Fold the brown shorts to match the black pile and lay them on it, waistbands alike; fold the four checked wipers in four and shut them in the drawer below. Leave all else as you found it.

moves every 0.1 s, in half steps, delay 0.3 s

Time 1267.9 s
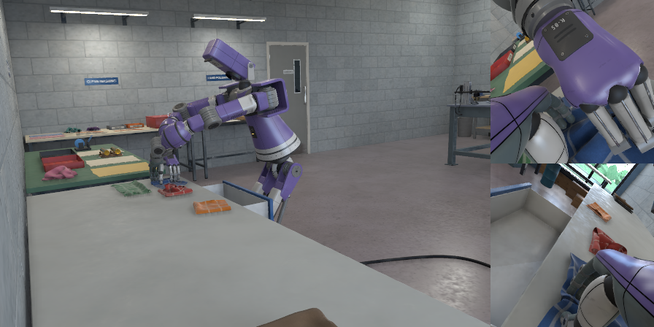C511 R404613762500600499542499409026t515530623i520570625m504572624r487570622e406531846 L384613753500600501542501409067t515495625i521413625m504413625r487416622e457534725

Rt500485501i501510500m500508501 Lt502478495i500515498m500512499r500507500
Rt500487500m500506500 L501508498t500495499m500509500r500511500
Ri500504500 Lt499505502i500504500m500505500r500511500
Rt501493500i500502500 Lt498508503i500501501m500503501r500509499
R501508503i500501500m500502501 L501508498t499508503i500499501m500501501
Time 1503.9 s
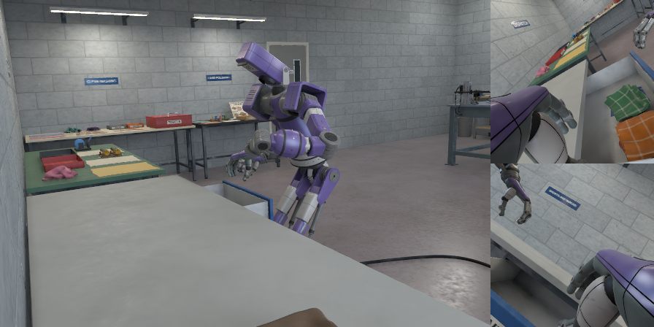C511 R497612769448572454446431452039t515520624i521574625m504574626r487574622e564568867 L490594673482597516573524436046t515484624i521423625m504423625r488422622e584564666

Re419514527
Re414512524
Re413510516
Rt500499500i500501500m500501500r500501500e417510509
R507510499500502500500e454514497
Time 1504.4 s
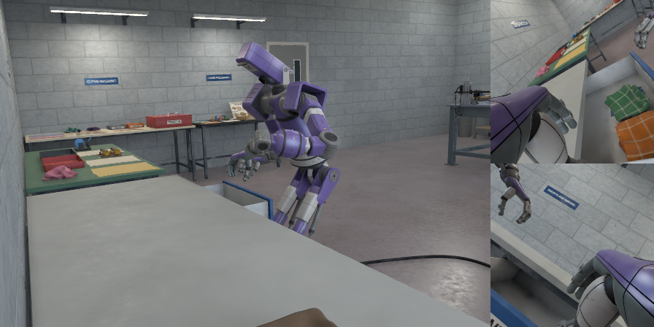C511 R497612769448572454446431453040t515519624i521574625m504574626r487575622e543571874 L490594673482597516573524436046t515484624i521423625m504423625r488422622e584564666

R520524497498506504500e499518486
R525534496497510505500e515524476
R525538496498510504500e505526473
R518528496499506502500e483522481
Re460516490
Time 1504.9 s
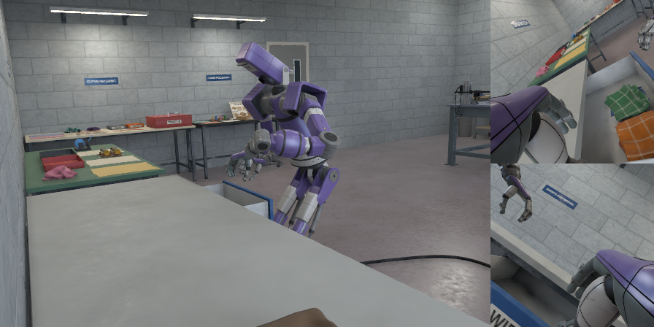C511 R500616769444570456445429456042t515519624i521575626m504575626r487576622e535576873 L490594673482597516573524436046t515484624i521423625m504423625r488422622e584564666

Re447510494
Re443510492
Re445508488
R503506499500500500500t500499500i500501500r500501500e454510484
R510524499499504502500e485516478
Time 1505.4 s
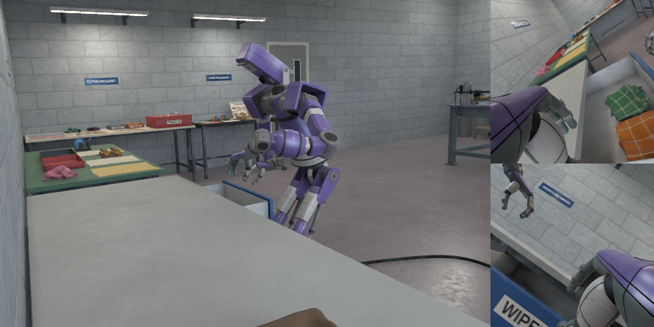C511 R502620768443570457445428458042t515519624i521575626m504575626r487576622e524580869 L490594673482597516573524436046t515484624i521423625m504423625r488422622e584564666

R515542497498506504500
R516550495495508504500
R515552494495508504500
R510550494498508504500
R507548492498508504500t500501500i500499500r500499500e509526462
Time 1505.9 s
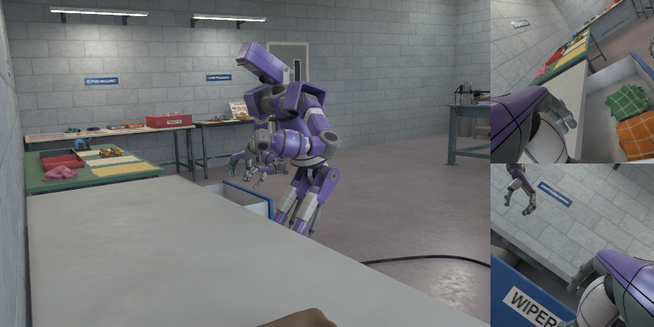C511 R505627768439567458445426462043t515518624i521576626m504575626r487576622e522585863 L490594673482597516573524436046t515484624i521423625m504423625r488422622e584564666

R504548493498508504500e506526460
R501548494498506504500m500499500
R501546494498506504500i500499500r500499500
R501540494499506502500t500501500
R502532496499504502500
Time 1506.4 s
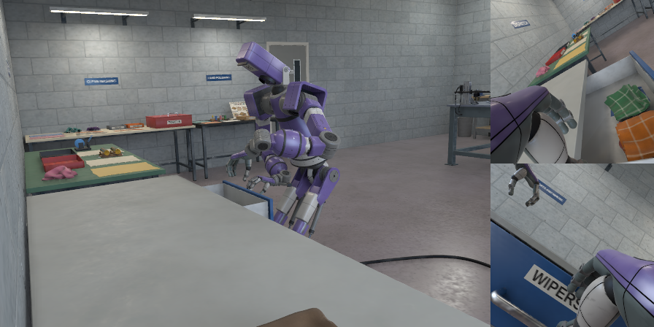C511 R506641766433563460446423468042t515519624i521575626m504575626r487576622e526591853 L490594673482597516573524436046t515484624i521423625m504423625r488422622e584564666

R501522498499504502500
R499512497
hold
R500500500
hold
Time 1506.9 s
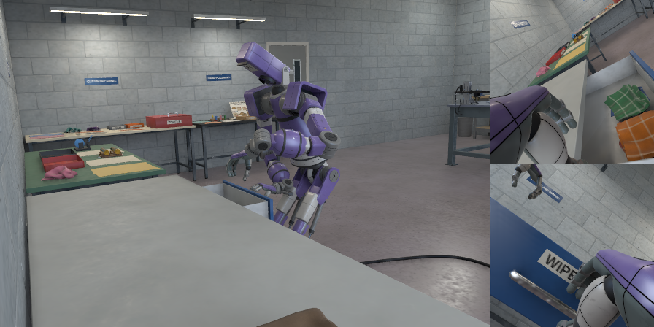C511 R506648765430561462446421471040t515519624i521574625m504574626r487575622e529594846 L490594673482597516573524436046t515484624i521423625m504423625r488422622e584564666

Ri500499500m500499500r500498500
R496504498t500505499i500497499m500498499
R492506498t500502500i500497500m500497500r500498500
R491506495t500503500i500498500m500498500r500498500
R491506495t500499500i500500501r500499500
R491506495t500501500i500499500m500499500r500498500
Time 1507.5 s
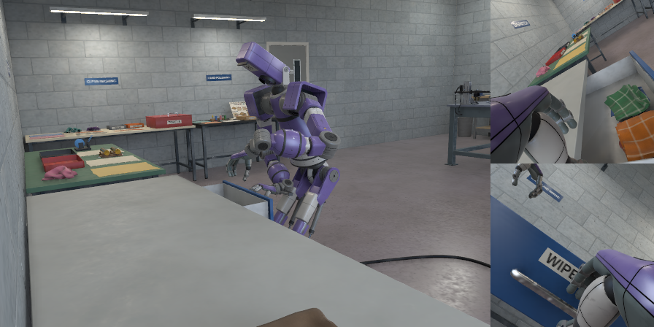C511 R506649765431561462446421471036t515522624i521572625m504573625r487573622e529595846 L490594673482597516573524436046t515484624i521423625m504423625r488422622e584564666

R491506495t501507499i500495499m500497499
R493506496501498498500t500501500i500498500m500499500
Rt500506499i500495499m500498499
Rt499498501i500502501m500500501
R500500500i500500501r500499500
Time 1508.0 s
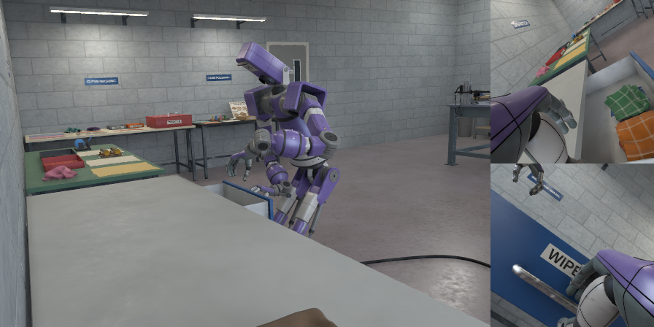C511 R503651764431562462446421471028t516526624i521568625m504570625r487571622e528595845 L490594673482597516573524436046t515484624i521423625m504423625r488422622e584564666

Rt500502501i500496501m500496501r500495500
Ri500493500m500494500
Rt500505500i500495499m500494499r500495500
Rt500505499i500495499m500498499r500496500
Rt499500500i500499500m500499500r500499500
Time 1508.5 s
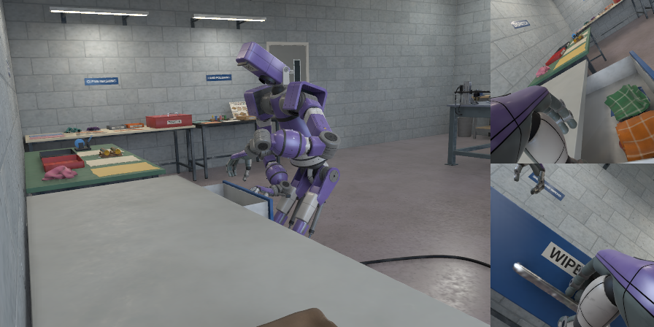C511 R503651764431562462446422470025t515527625i521566626m504567626r487567622e528595845 L490594673482597516573524436046t515484624i521423625m504423625r488422622e584564666

Rt500502500i500499500r500496500
Rt501511497i500494498m500496499r500493500
Rt500503500i500496500m500497500r500497500
Rt500502500i500497500m500495500r500495500
Rt500495501i500503500r500499500
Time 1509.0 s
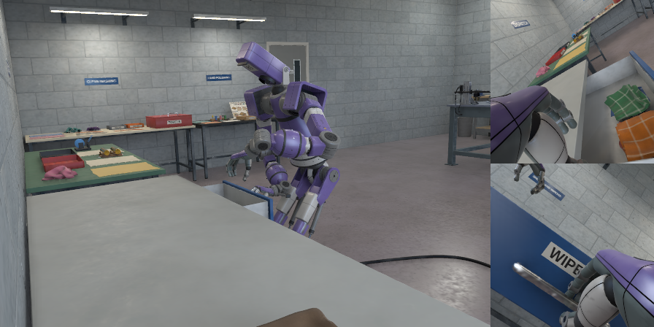C511 R503651764431562462446422470012t515534624i521559625m504562625r487560622e528595845 L490594673482597516573524436046t515484624i521423625m504423625r488422622e584564666

Ri500503500m500495500
Rm500495500r500500499
Rm500497500
Rt501513496i499494498m500497498r501497499
Rt502526491i499486495m501494496r501496499
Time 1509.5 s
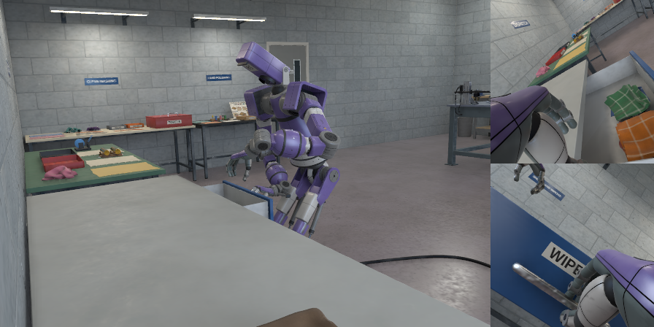C511 R503651764431562462446422470012t515532624i521560625m504556626r487559622e528595845 L490594673482597516573524436046t515484624i521423625m504423625r488422622e584564666

Rt504532485i499483492m501491494r501495498
Rt503527487i499485494r500495498
Rt503526487m500490495r500494498
Ri500486494m500492496
Rt503526487i501486494m500492497
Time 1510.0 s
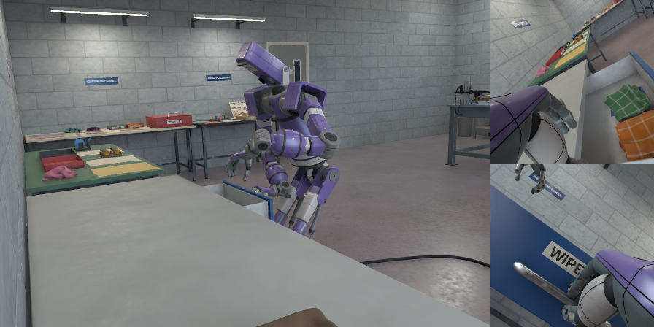C511 R503652764432562462446422470000t516541622i520555623m504554624r488558621e528595845 L490594673482597516573524436046t515484624i521423625m504423625r488422622e584564666

Rr501495498
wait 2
R503494499t503527486i498486493m501492496r500497499
R497494496
R494494494
R492492493
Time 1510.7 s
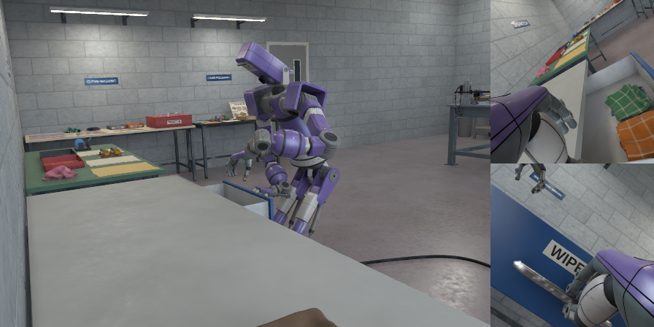C511 R503652764432562462446422470000t516541622i523553623m504551624r488556621e528595845 L490594673482597516573524436046t515484624i521423625m504423625r488422622e584564666

R489492492i497488495r500497499
R487492491
R486492492
R488492493
R488492493
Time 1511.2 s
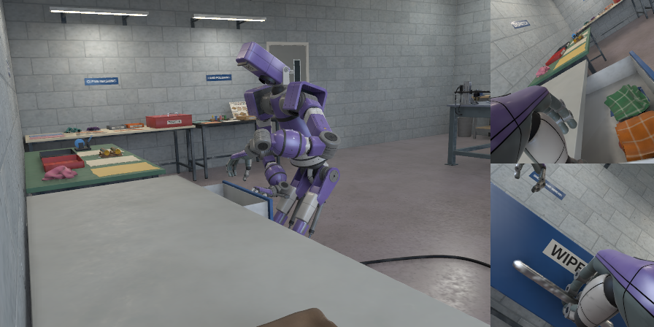C511 R501652762432562462446422470000t516541622i522550623m504548623r487553620e527595844 L490594673482597516573524436046t515484624i521423625m504423625r488422622e584564666

R488492493
R486492492
R486492492
R488492493
R488492493
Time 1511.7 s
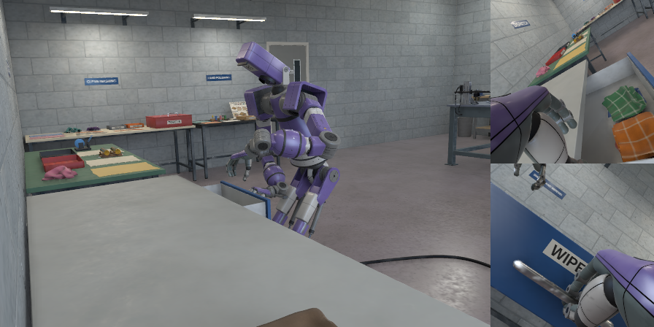C511 R498652761432562462446422470000t516541622i522550623m504548622r487553620e526596843 L490594673482597516573524436046t515484624i521423625m504423625r488422622e584564666

R486492492t504528486i498488494
R486492492
R486492492
R488492493
R488492493
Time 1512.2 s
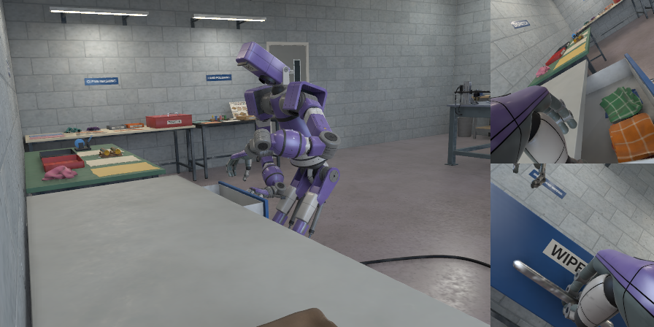C511 R495652760432562462446422470000t516541622i523550623m504548622r487553620e525596843 L490594673482597516573524436046t515484624i521423625m504423625r488422622e584564666

R488492493500502500500
R486492492
R486492492
R486492492
R488492493
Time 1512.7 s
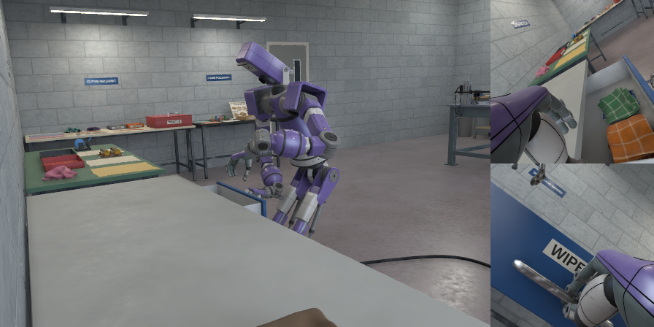C511 R493652758432563463445422470000t516541622i523550623m504548622r487553620e524596842 L490594673482597516573524436046t515484624i521423625m504423625r488422622e584564666

R488492493
R486492492
R486492492
R486492492
R488492493
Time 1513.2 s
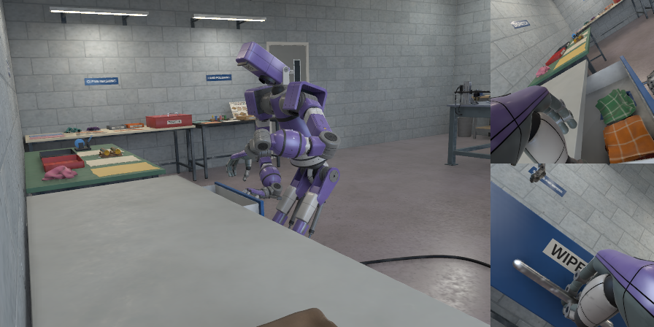C511 R490652757431563463445422470000t516542622i523550623m504548622r487553620e523597841 L490594673482597516573524436046t515484624i521423625m504423625r488422622e584564666

R488492493
R486492492
R486492492
R486492492
R488492493
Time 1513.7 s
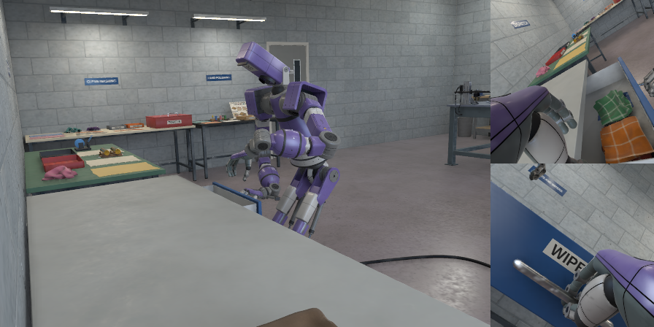C511 R487652755431563463445422470000t516542622i523550623m504548622r487553620e522597840 L490594673482597516573524436046t515484624i521423625m504423625r488422622e584564666

R488492493
R488492493
R486492492
R486492492
R488492493
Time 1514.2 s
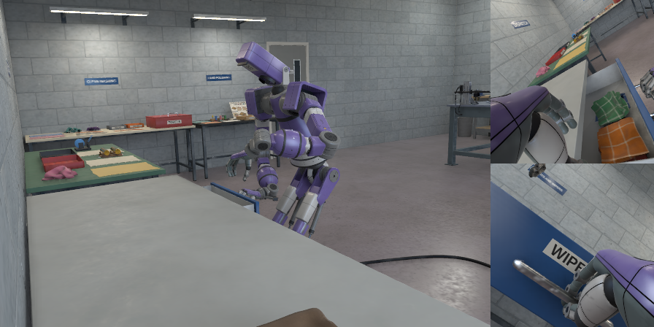C511 R485652754431563463445422470000t516542622i523550623m504548622r487553620e521597839 L490594673482597516573524436046t515484624i521423625m504423625r488422622e584564666

R488492493
R486492492
R486492492m501495498
R486492492
R488492493
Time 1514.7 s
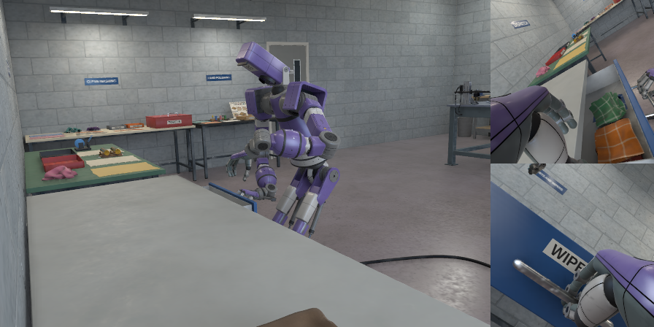C511 R482652752432563463445422470000t516542622i523550623m504548622r487553620e519597838 L490594673482597516573524436046t515484624i521423625m504423625r488422622e584564666

R488492493t503528486
R488492493
R486492492
R486492492
R486492492
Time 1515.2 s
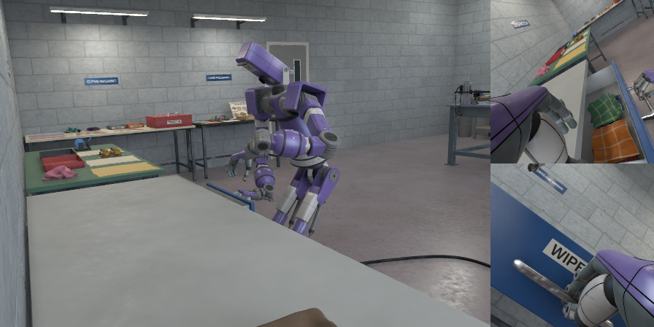C511 R479652751431563463445422470000t516542622i523550623m505547623r487553620e518598837 L490594673482597516573524436046t515484624i521423625m504423625r488422622e584564666

R488492493
R488492493
R488492493
R486492492
R486492492
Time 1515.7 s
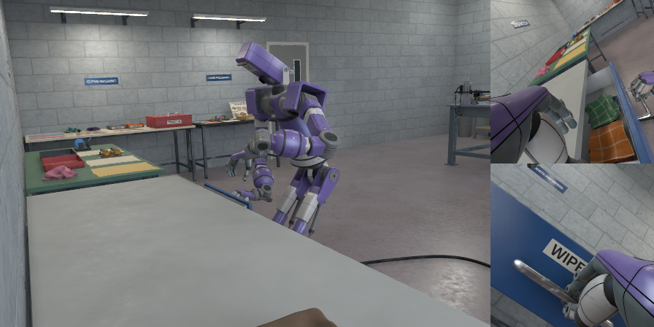C511 R476652749431563463445422470000t516542622i523550623m505547623r487553620e517598836 L490594673482597516573524436046t515484624i521423625m504423625r488422622e584564666

R488492493
R488492493
R488492493
R486492492
R486492492
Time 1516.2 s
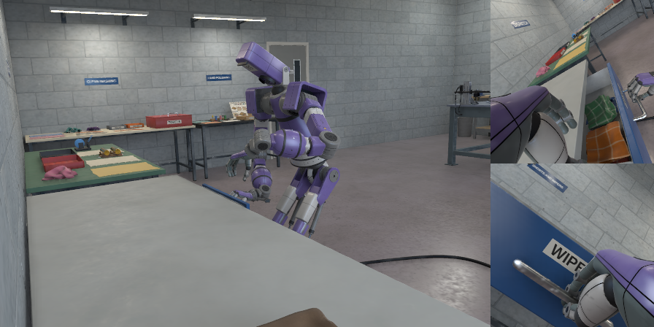C511 R474652748431563463445422470000t516542622i523550623m505547623r487553620e516598835 L490594673482597516573524436046t515484624i521423625m504423625r488422622e584564666

R486492492
R488492493
R488492493
R488492493
R485492494
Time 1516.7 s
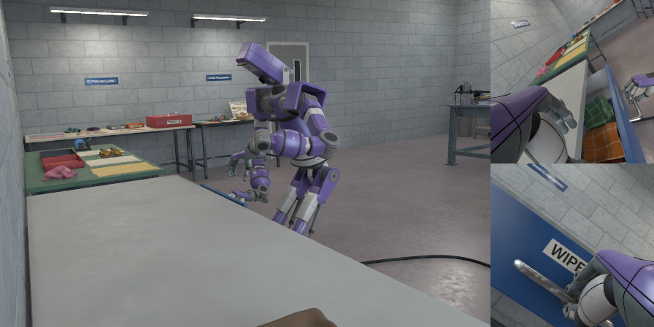C511 R471652746431563463445422470000t516542622i523550623m505547623r487553620e515598833 L490594673482597516573524436046t515484624i521423625m504423625r488422622e584564666

R485492494
R486492492
R488492493
R487492495
R487492495
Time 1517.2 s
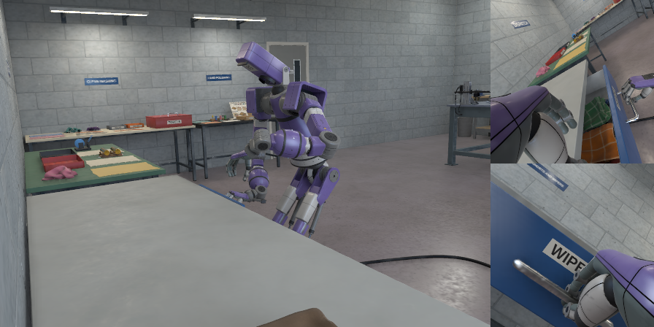C511 R468652745431563463445422470000t516542622i523550623m505547623r487553620e514598832 L490594673482597516573524436046t515484624i521423625m504423625r488422622e584564666

R486492492
R486492492
R485492494
R485492494
R485492494
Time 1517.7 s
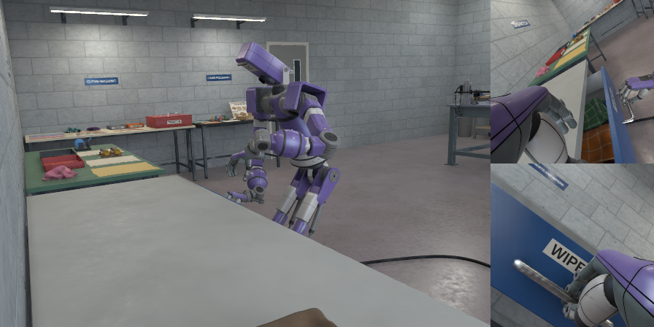C511 R466652743431563463445422470000t516542622i523550623m505547623r487553620e513598830 L490594673482597516573524436046t515484624i521423625m504423625r488422622e584564666

R487492495
R487492495
R487492495
R485492494
R485492494
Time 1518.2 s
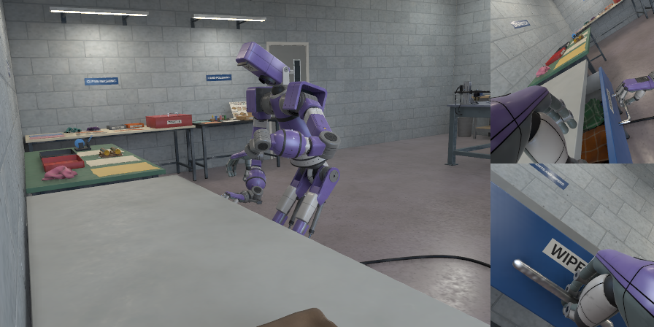C511 R463652742432563463445422470000t516542622i523550623m505547623r487553620e512598829 L490594673482597516573524436046t515484624i521423625m504423625r488422622e584564666

R485492494
R485492494
R485492494
R485492494
R487492495
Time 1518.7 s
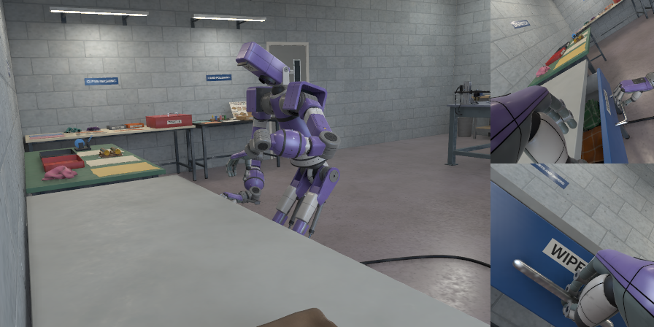C511 R460652740432563463445422470000t516542622i523550623m505547623r487553620e510598828 L490594673482597516573524436046t515484624i521423625m504423625r488422622e584564666

R487492495
R485492494
R485492494
R485492494
R485492494
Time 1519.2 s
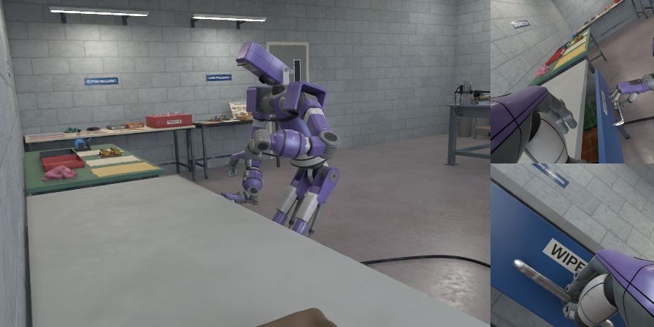C511 R457652739432563463445422470000t516542622i523550623m505547623r487553620e509598826 L490594673482597516573524436046t515484624i521423625m504423625r488422622e584564666

R485492494
R487492495
R487492495
R485492494
R485492494
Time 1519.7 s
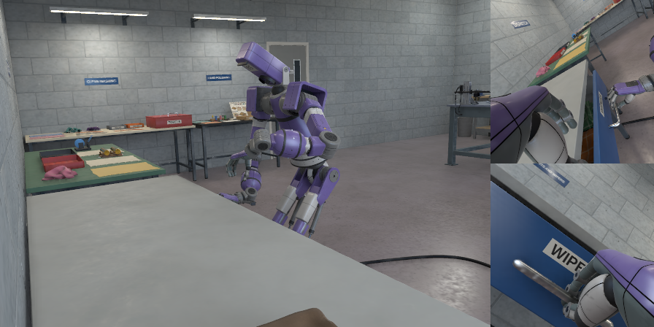C511 R455652737431563463445422470000t516542622i523550623m505547623r487553620e508598824 L490594673482597516573524436046t515484624i521423625m504423625r488422622e584564666

R485492494
R487492495
R490492497i497487494
R492492498
R492492498t503528486i495488495
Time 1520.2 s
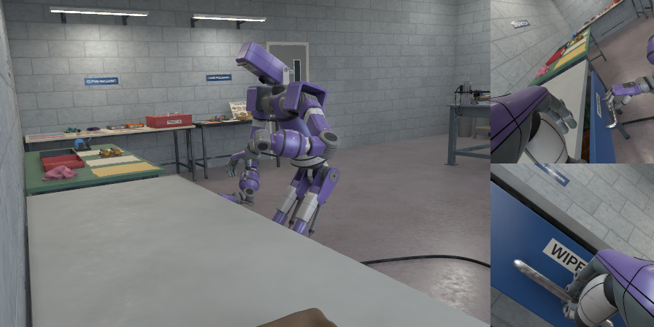C511 R452652736432563463445422470000t516542622i523550623m505547623r487553620e507598822 L490594673482597516573524436046t515484624i521423625m504423625r488422622e584564666

R493492496500500500500i493491496
R491492495i494489495r501499500
R490492497t504529485i497486493m500495497
R490492497
R490492497r500498499
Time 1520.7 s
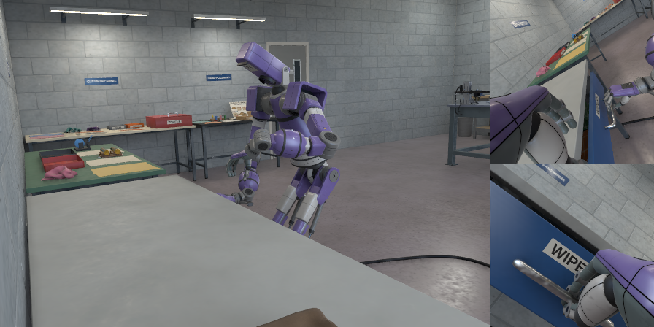C511 R451652735432563463445422470000t515542622i520550624m505547623r488552620e507598822 L490594673482597516573524436046t515484624i521423625m504423625r488422622e584564666

R491492495
R495492497i496487493
R496492498501500498500
R498494499502500496500i498486493
R499494502502500496500i502485493m500495497
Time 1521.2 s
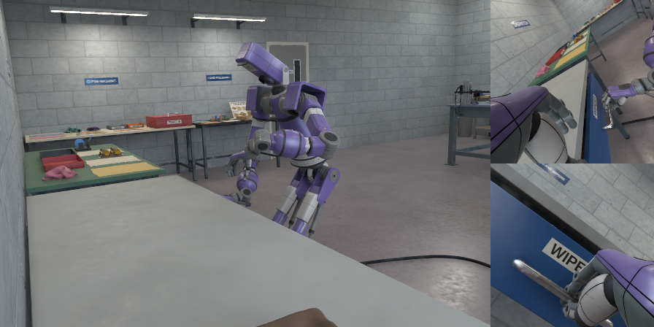C511 R448652734431563463445422470000t516542622i522550624m505547623r488552620e505598820 L490594673482597516573524436046t515484624i521423625m504423625r488422622e584564666

R504498502499500502500
hold
R505498503500500500500
hold
hold
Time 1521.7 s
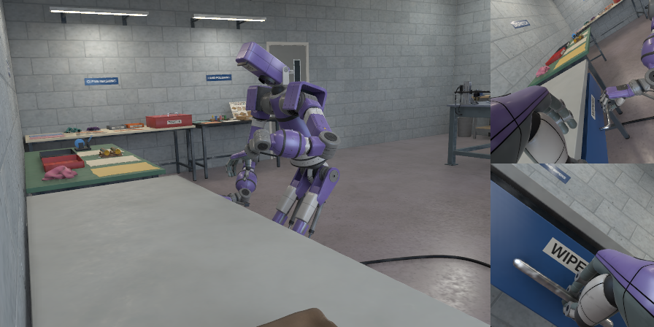C511 R447652733432563463445422470000t516543622i522551624m505547623r488553620e505598819 L490594673482597516573524436046t515484624i521423625m504423625r488422622e584564666

R500500500500500500500
hold
R504498502
R504498502
R500500500
hold
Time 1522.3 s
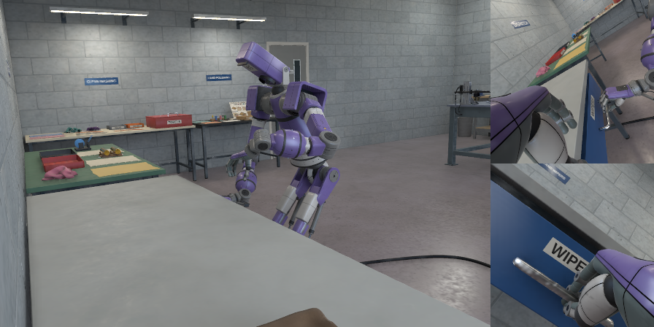C511 R447652733432563463445422470000t516544622i522551624m505547623r488552620e505598819 L490594673482597516573524436046t515484624i521423625m504423625r488422622e584564666

hold
Rt503527485
Rt503524487i498487494m500495498
Rt501510495i499495498m500498499r500499500
Rt499498499i500502500m500501500r500501500
Rt499497500i499503501m500502500
Rt499497499i500503500m500503500r500502500
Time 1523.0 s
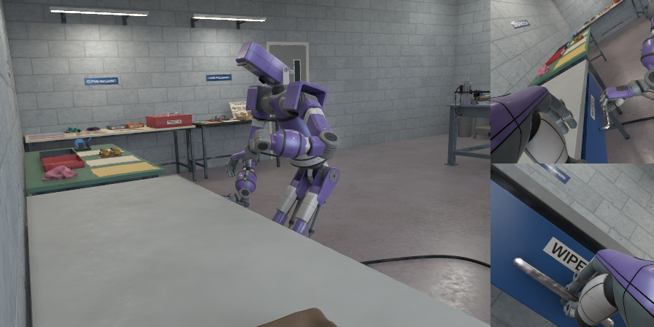C511 R446653733432563463445422470000t516544622i525551624m504546623r488552620e505598818 L490594673482597516573524436046t515484624i521423625m504423625r488422622e584564666

Rt499497500i500503500m500503500r500503500
Rt499496500i500504500m500504500r500504500
Rt499489502i499510501m500513502r500510501
Rt499484502i500515501m500517502r500513501
Ri499512501m500514502
